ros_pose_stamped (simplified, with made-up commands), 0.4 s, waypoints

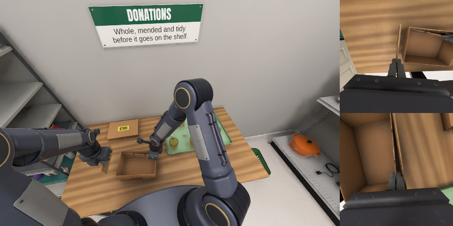R 392 2 61, 8 24 -97, 95 -31 0, 2. L 361 228 182, 0 0 -100, -21 -98 0, 2. Base. Head -15 47. Camera 50 -20 800, 65 -18 -74, -26 -96 0
right_pose: {position: {x: 0.3920, y: 0.0016, z: 0.0611}, orientation: {x: -0.802, y: -0.583, z: -0.104, w: 0.077}}
right_gripper: {position: 0.0022}
left_pose: {position: {x: 0.3609, y: 0.2280, z: 0.1823}, orientation: {x: 0.994, y: -0.107, z: 0.000, w: 0.000}}
left_gripper: {position: 0.0020}
base: {forward: 0.0000, left: 0.0000, turn_left: 0.000}
head: {pan: -0.266, tilt: 0.825}

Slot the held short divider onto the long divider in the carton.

right_pose: {position: {x: 0.3535, y: 0.0122, z: 0.0605}, orientation: {x: -0.781, y: -0.611, z: -0.100, w: 0.080}}
right_gripper: {position: 0.0000}
left_pose: {position: {x: 0.3608, y: 0.2282, z: 0.1823}, orientation: {x: 0.994, y: -0.107, z: 0.000, w: 0.000}}
left_gripper: {position: 0.0003}
base: {forward: -0.0001, left: -0.0002, turn_left: 0.000}
